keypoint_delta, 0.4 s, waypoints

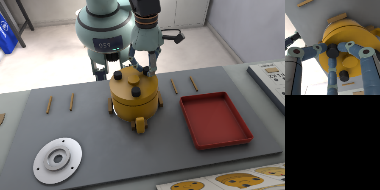R 6 372 448, 0 100 -1, -65 0 -76, 25, tips 0 -21 145, 18 10 146, -17 10 145. Base. Camera 518, -2 74 67, 100 2 0

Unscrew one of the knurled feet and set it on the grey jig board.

R501499500510500463488500537t500501500i500500500m502497498 B500500500
